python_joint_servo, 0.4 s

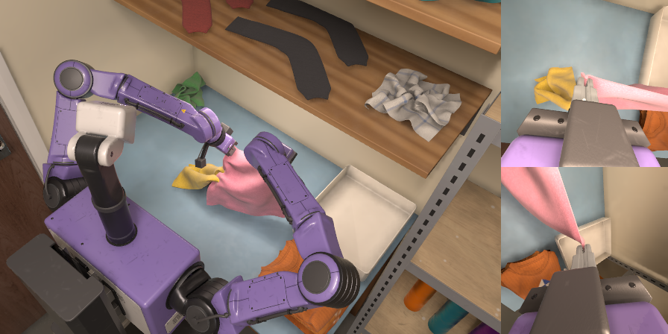R joints 154 45 56 121 -54 -85 5, 486 -162 290, 57 -3 -82, 82 -4 57, 2. L joints 145 24 56 114 -57 -69 96, 498 52 215, 50 -2 -86, -5 -100 0, 4. Torso joints 641. Base. Camera -196 -507 1189, 53 37 -76, 61 -79 4
right.servo_j([2.684, 0.793, 0.980, 2.108, -0.951, -1.484, 0.081])
right.gripper.move(0.002)
left.servo_j([2.529, 0.417, 0.973, 1.984, -0.999, -1.213, 1.673])
left.gripper.move(0.004)
torso.move(0.641)
base.move(0.000, 0.000, 0.000)

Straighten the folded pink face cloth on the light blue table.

right.servo_j([2.674, 0.788, 0.979, 2.095, -0.959, -1.478, 0.073])
left.servo_j([2.519, 0.405, 0.965, 1.952, -1.018, -1.203, 1.667])
left.gripper.move(0.000)
base.move(0.000, 0.000, -0.001)
